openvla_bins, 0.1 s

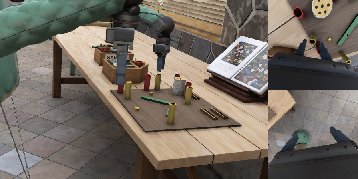R -33 -41 897, -9 95 30, -1 30 -95, 110. L 129 -106 1720, -9 95 30, -35 25 -90, 44. Camera 1310, 9 -95 -30

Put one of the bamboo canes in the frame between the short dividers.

128 128 128 128 128 128 255 127 128 129 128 128 128 102
